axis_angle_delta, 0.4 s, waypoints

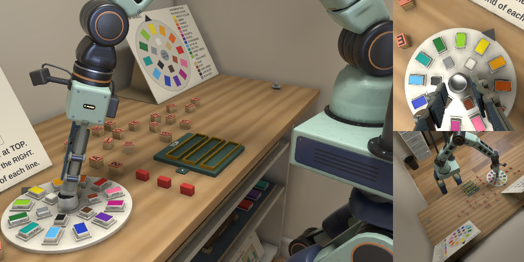R 352 504 73, 15 26 -95, 86 -51 0, 40. Base. Camera -229 817 435, 61 -69 -40, -75 -66 0

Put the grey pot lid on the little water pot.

position: 1.7 -14.1 1.0; rotation: -0.91 0.41 0.00 3.0; gripper: 3.1
base: 0.0 0.0 0.0
